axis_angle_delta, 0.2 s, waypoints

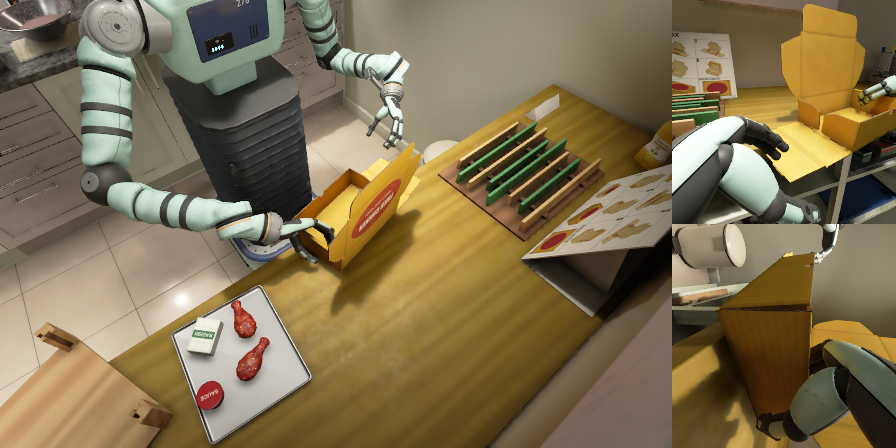R 595 -107 777, 66 19 -73, -10 98 17, 34, tips 12 16 104, 18 63 105, 3 63 105. L 408 217 792, 9 -74 -66, -99 0 -13, 60, tips 12 -3 104, 18 -75 105, 3 -75 105. Base. Camera 940 -304 1445, -47 33 -82, 60 80 -3

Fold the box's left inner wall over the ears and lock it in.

right position: -1.5 -0.1 2.8; rotation: -0.38 0.84 -0.39 1.3; gripper: 3.4; thumb: 0.0 0.1 -0.1; index: 0.0 -0.1 0.0; middle: 0.0 0.0 0.0
left position: -0.2 0.8 -4.1; rotation: 0.63 0.20 0.75 0.1; gripper: 6.0; thumb: 0.0 0.0 0.0; index: 0.0 -0.1 0.0; middle: 0.0 -0.1 0.0
base: 0.0 0.0 0.0
